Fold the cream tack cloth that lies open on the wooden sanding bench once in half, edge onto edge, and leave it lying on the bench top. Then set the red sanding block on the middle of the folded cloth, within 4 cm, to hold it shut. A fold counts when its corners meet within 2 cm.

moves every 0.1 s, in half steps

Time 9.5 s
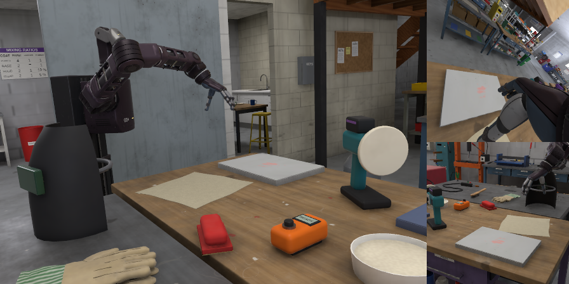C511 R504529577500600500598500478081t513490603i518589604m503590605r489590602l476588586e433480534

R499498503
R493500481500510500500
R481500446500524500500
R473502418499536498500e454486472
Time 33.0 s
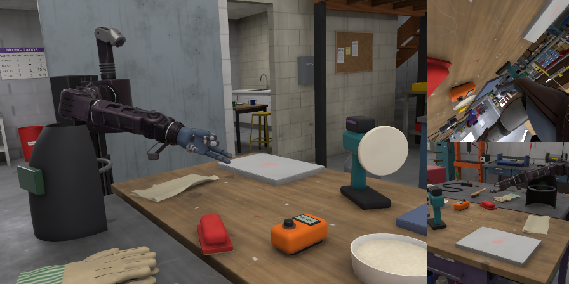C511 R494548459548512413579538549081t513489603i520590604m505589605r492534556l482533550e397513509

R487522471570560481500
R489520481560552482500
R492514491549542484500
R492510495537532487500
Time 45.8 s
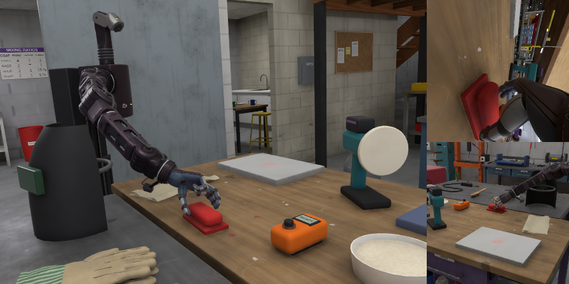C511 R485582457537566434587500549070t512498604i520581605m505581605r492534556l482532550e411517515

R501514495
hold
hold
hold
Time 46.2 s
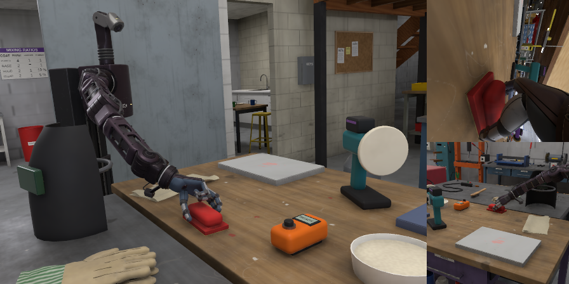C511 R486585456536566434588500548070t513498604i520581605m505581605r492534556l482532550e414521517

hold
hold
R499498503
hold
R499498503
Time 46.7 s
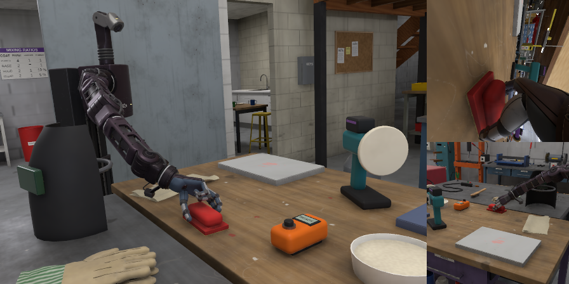C511 R486585456536566434588500548070t513498604i520581605m505581605r492534556l482532550e415521517

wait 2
Rt500503500i500497500m500498500
Rt500505500i500494500m500495500
Rt500505500m500495500
Rt500505500i500494500m500495500
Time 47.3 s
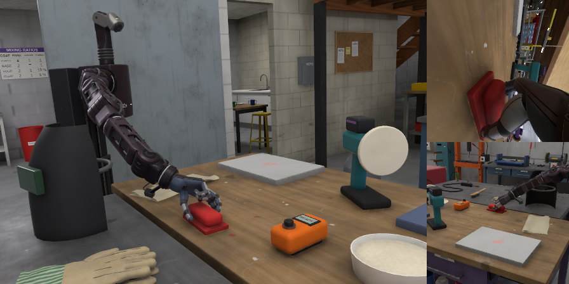C511 R486585455536566434588500548061t513502604i520576605m505577605r492534556l482532550e415521517

Rt500505500i500494500m500495500
Rt500505500i500494500m500495500
Rt500505500i500494500m500495500
Rt500505500i500499500m500495500
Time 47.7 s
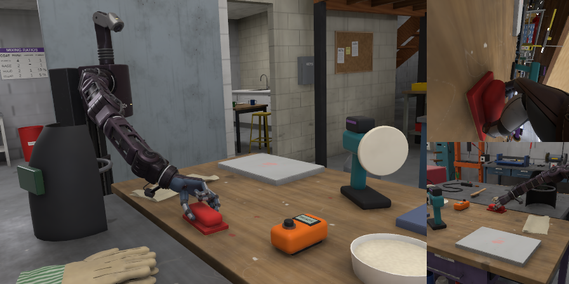C511 R486585456536566434588500548050t513508604i520570605m505571605r492534556l482532550e415521517

Rt499500500m500495500
Ri500501500m500495500
Rt500510499i499495500m500496499r500500499
Rt502526496i499487499m500489497r500500497l500500498
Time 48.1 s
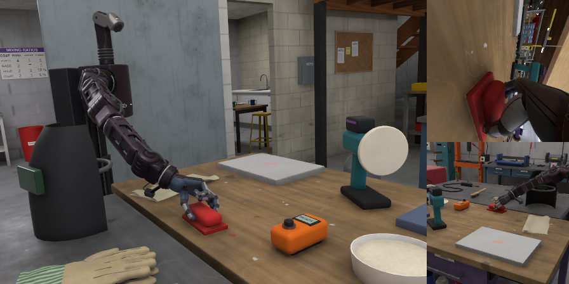C511 R486585455536566434588500548048t512508604i520569605m505567605r492534556l482532550e415521517

Rt504540489i498480497m500483495l501500498
Rt504540487i498479496m499482494l501500498
Rt504540486i498476495m499480493r500500498l501501498
Rr500500498
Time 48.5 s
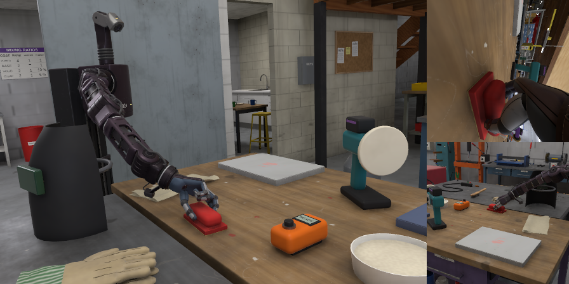C511 R486585455536566434588500548042t513513604i519569605m505566605r492534553l483533548e415521517

Rm500479493r500500498l500500498
Rr500500498l500500498
R498494504
R498484508r500500498l500500498
R496474512
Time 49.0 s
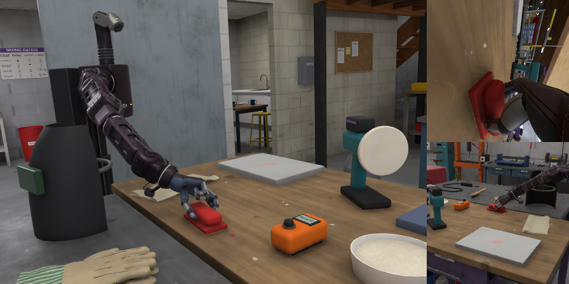C511 R486584456536566434588500548041t513513604i520569606m506566605r492534550l482533545e414520517

R493470519
R490470522t503537486r500501498l500501499
R490472525
R490472530500498500500
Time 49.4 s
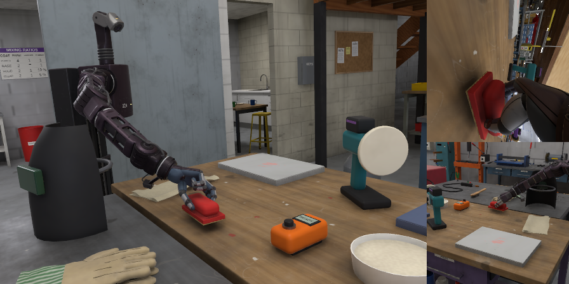C511 R485579459536566434588500548041t513513604i520569606m506566605r492534548l482534544e406513512

R489474535
R485474544500496500500
R481478556502494499500
R478484567502492499500
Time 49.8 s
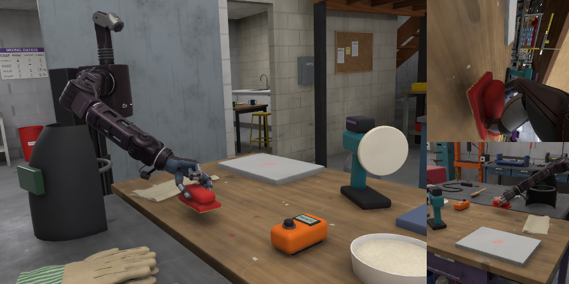C511 R482574467538566435586500550041t513513604i520569606m506566605r492535547l482534543e397508509

R476492576500492500500
R476494580500490500500r500501499l500501500
R475496581500488500500
R472496585500486500500
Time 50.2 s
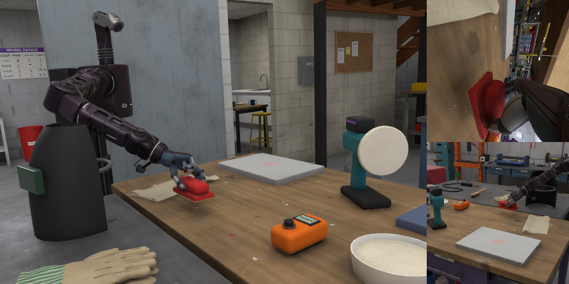C511 R478573482542566437583500556041t513513604i520569606m506566605r492536547l482535543e385509509

R472496588500486500500
R473496589500486500500
R474496591500486500500
R472498592500486500500
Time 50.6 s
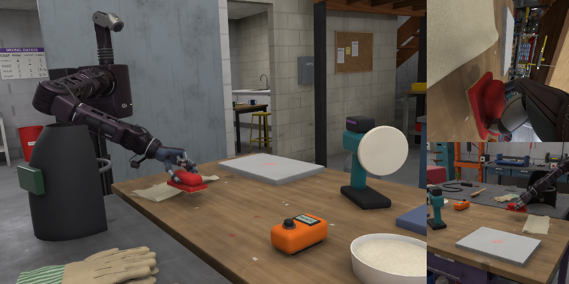C511 R473573497547566441578500562041t513513604i520569606m506566605r492536547l482535543e378507509

R470498593502488499500
R471498595502488499500
R473498594500490500500
R473504594500490500500
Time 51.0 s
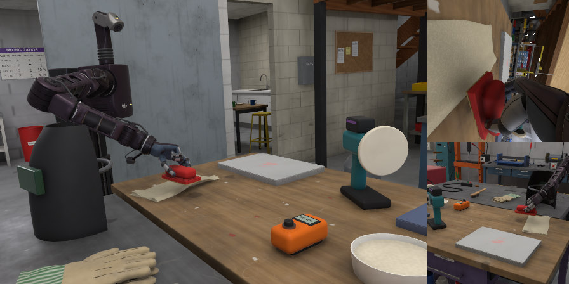C511 R467572518552565445572500569041t512513604i520569606m506566605r492536547l482535543e375505509

R473514589500492500500
R476520580500494500500
R480522571500496500500
R483520557500496500500
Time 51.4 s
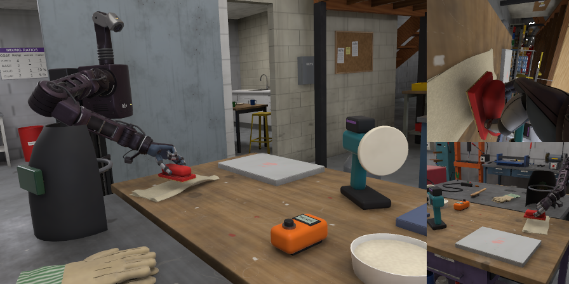C511 R462576534555565448569500572041t512513604i520569606m506566605r492536547l482535543e376509509

R490512534
hold
hold
Rt505537487m499480494
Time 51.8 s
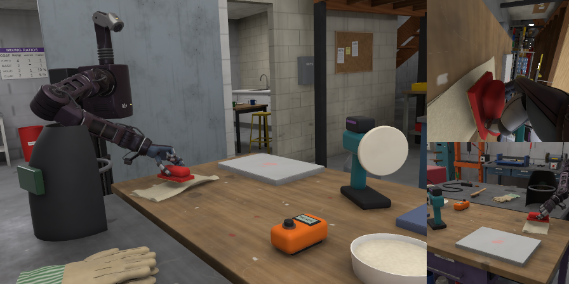C511 R461577538555565448569500573041t512513604i520569606m506566605r492536547l482535543e377511509

hold
hold
hold
R502502503
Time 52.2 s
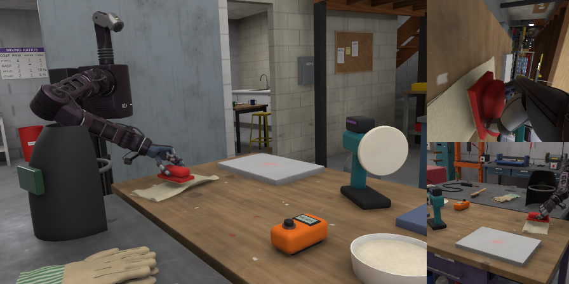C511 R461577538555565448569500573041t514513604i519569606m506565605r492536547l482535543e377511509

hold
hold
R501498502
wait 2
R501504502t502538486
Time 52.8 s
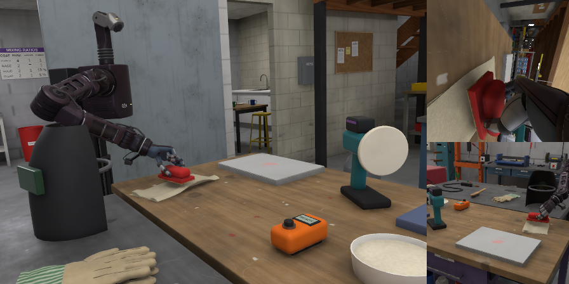C511 R461578538555565448569500573041t514513604i519569606m506565605r492536547l482535543e377511510

R499514503
R499522503
R499522503
R501520502
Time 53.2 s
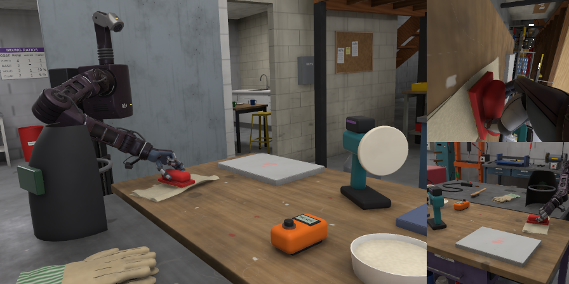C511 R461581538555565448569500573041t513513604i520568606m505566605r492536547l482535543e377514510

R501518502
R501512502
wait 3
Rt503534489i499479495m499482494
Rt501516497i500490499m499492498
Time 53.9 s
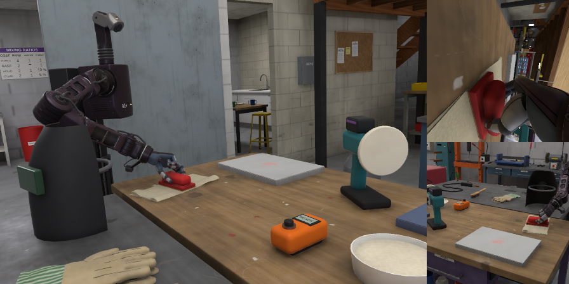C511 R461584538555566448569500573041t513513604i520568606m505566605r492536547l482535543e378516510

Rt500499500i500501500m500501500
Rt500498500i500503500m500502500
Rt500496500i500505500m500504500
Rt500487499i500513500m500512500r500499502l500499502
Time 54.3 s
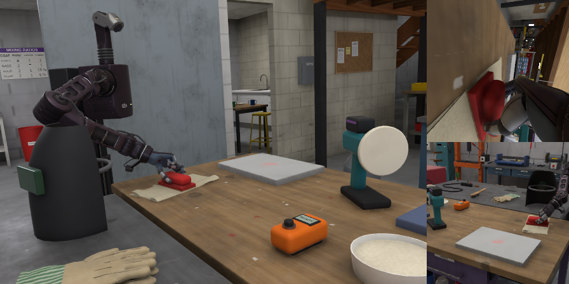C511 R461584538555565448569500573048t513509604i520571606m505569606r492536547l482535543e378516510

Ri500509500m500513499r500498505l500499503
Rt500493500i500503500m500507500r500499504l501498503
Rt500500501m500500499l501499504
R501484502m500497500r500500502
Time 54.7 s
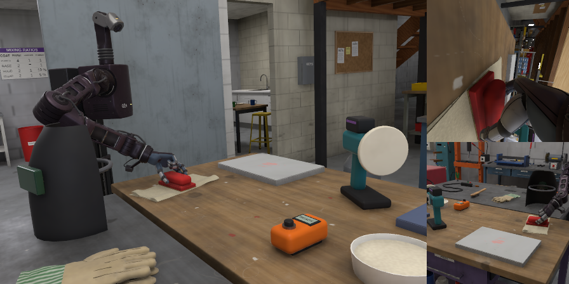C511 R461584538555565448569500573067t512499604i520579606m505580605r492534551l482533547e378516510

R499464503t500502500l500500503
R501450502r500500502
R501444502r500500502
R507444500501500502500
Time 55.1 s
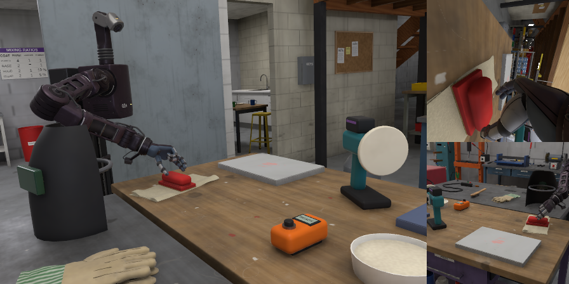C511 R461576538555565448569500573064t513501604i520578606m505577605r492534553l482533549e376510509

R512444500502500503500r500500502
R521440496505500504500
R527438495507500507500
R541434491509500511500
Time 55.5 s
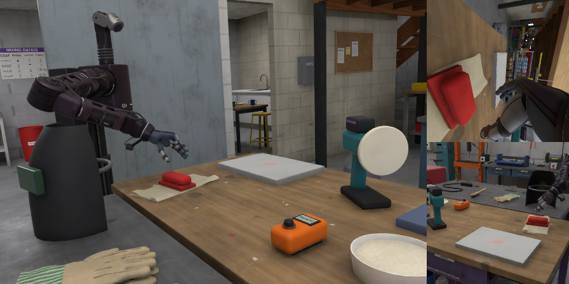C511 R464564537553569450569500573064t513501604i520578606m505577605r492534555l482533550e375504509

R554434488513500513500
R547448492512500512500
hold
hold
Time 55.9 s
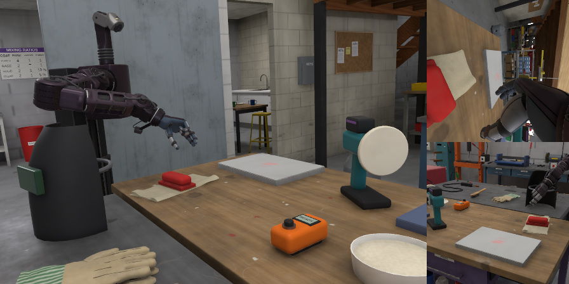C511 R472555535548575455569500573064t513501604i520578606m505577605r492534555l482533550e379505509

hold
hold
R499500503
hold
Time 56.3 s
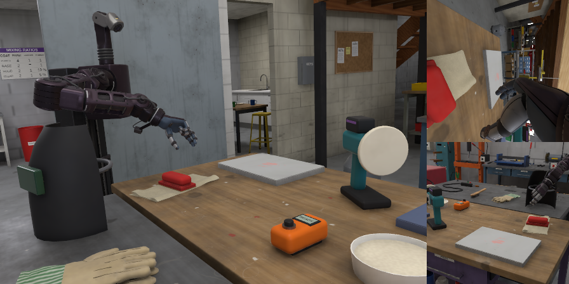C511 R472555535548575455569500573064t513501604i520578606m505577605r492534555l482533550e379505509

hold
hold
hold
hold
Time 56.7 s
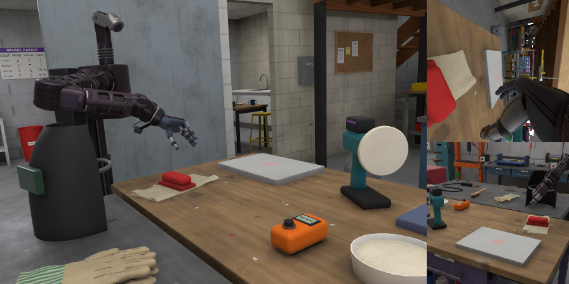C511 R472555535548575455569500573064t513501604i520578606m505577605r492534555l482533550e379505508

hold
hold
hold
hold
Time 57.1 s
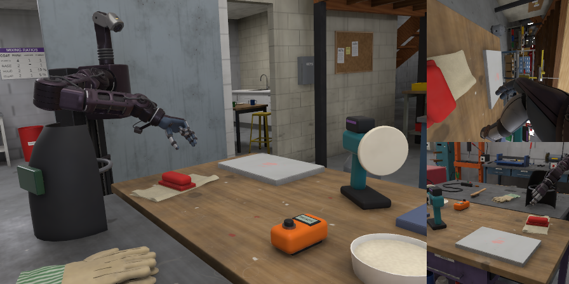C511 R472555535548575455569500573064t513501604i520578606m505577605r492534555l482533550e379505508

done
